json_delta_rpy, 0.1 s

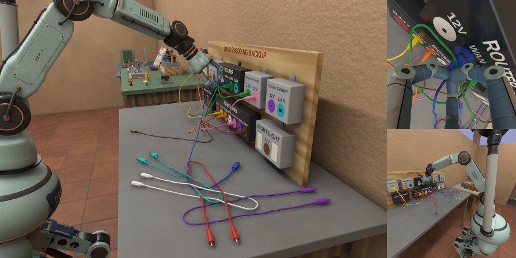R 664 130 211, 62 -10 -78, 23 -92 31, 1, tips 0 -10 133, 5 2 131, -7 6 134. Base. Camera 319 -869 424, 22 91 -35, 97 -25 -4

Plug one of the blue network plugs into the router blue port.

{"arm": {"position": {"x": 2.7, "y": -0.2, "z": 0.1}, "rotation": {"roll": 0.1, "pitch": -0.2, "yaw": 0.0}, "grip": 0.00}}
